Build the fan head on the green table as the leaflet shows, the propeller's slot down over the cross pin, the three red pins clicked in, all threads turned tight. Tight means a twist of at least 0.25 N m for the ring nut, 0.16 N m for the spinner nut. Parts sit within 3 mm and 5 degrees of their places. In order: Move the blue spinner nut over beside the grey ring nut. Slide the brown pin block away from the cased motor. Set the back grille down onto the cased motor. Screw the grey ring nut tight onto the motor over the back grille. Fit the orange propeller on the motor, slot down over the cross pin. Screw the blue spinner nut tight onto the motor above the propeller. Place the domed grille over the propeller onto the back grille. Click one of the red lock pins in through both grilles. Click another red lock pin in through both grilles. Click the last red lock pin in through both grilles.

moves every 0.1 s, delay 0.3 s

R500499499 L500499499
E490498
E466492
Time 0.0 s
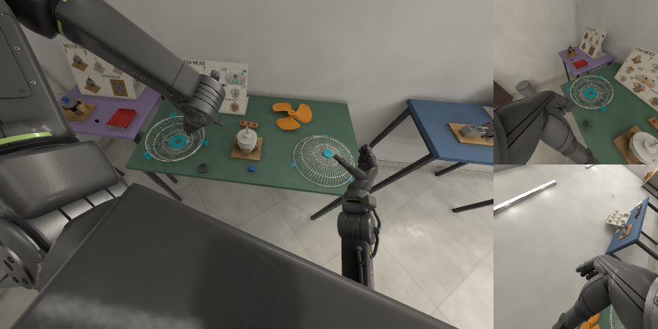C559 R574597316467488594594498533081t513490603i518589604m503590605r489590602l476588586e556622197 L468596343528587540596478481081t513510603i518411604m503411605r489410602l476412586e422507316 E523560

E437485
E419481
E422482
E447487
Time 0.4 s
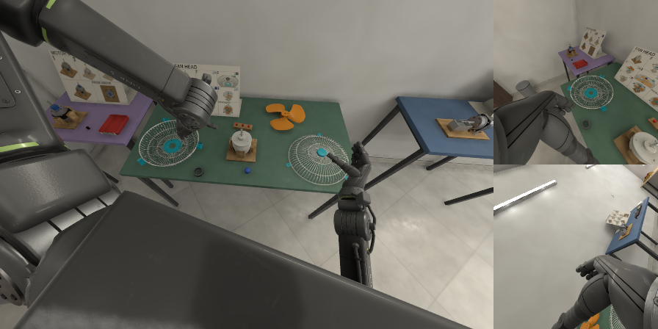C558 R567597322460488591592498540081t513490603i518589604m503590605r489590602l476588586e559623201 L459596340525587542597478488081t513510603i518411604m503411605r489410602l476412586e416507310 E518559

hold
hold
hold
hold
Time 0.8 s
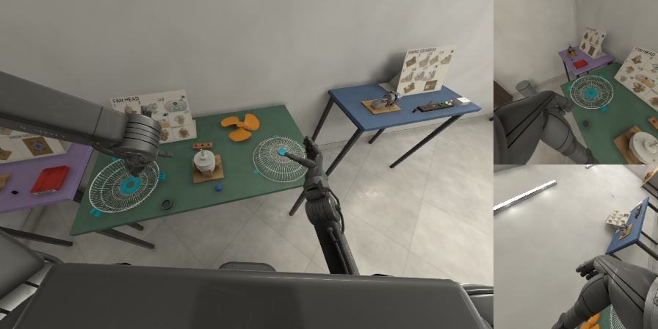C554 R538599337435488575575498566081t513490603i518589604m503590605r489590602l476588586e566624219 L430597323511587548596478518081t513510603i518411604m503411605r489410602l476412586e397508281 E501555

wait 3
B505504509
B513512525
B521520542
B527526554
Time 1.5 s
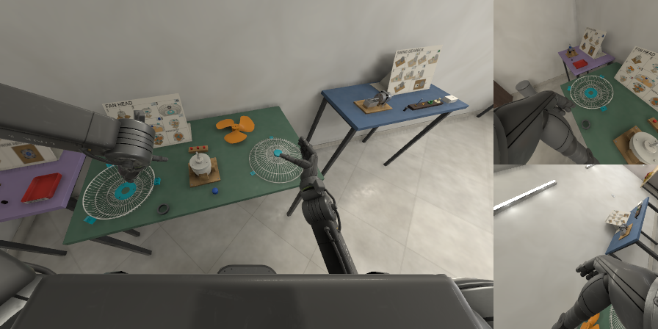C554 R536599338433488574574498567081t513490603i518589604m503590605r489590602l476588586e567624221 L428597321510587548596478519081t513510603i518411604m503411605r489410602l476412586e396508278 E500554

R494501503 L494503503 B530528560
B530528559
B525524550
B518516535
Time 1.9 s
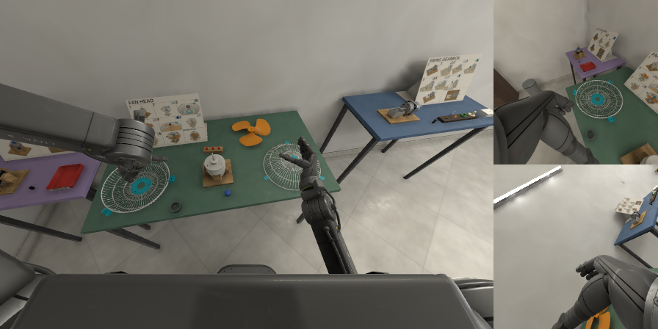C554 R535599338433488573574499567081t513490603i518589604m503590605r489590602l476588586e565624222 L427597321510587548596478519081t513510603i518411604m503411605r489410602l476412586e394508279 E500554

B508507517
hold
hold
hold
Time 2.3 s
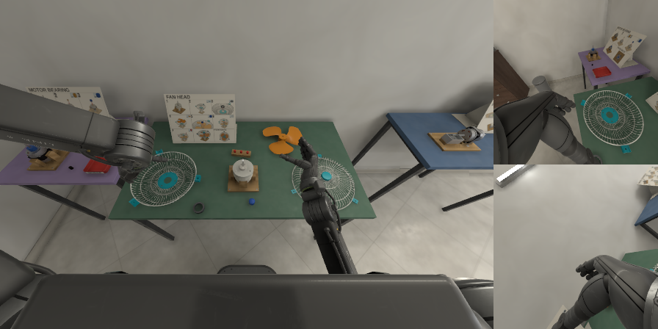C554 R537599337433489574574498567081t513490603i518589604m503590605r489590602l476588586e568624218 L429598320511587548595477520081t513510603i518411604m503411605r489410602l476412586e398508276 E500554

hold
hold
hold
hold
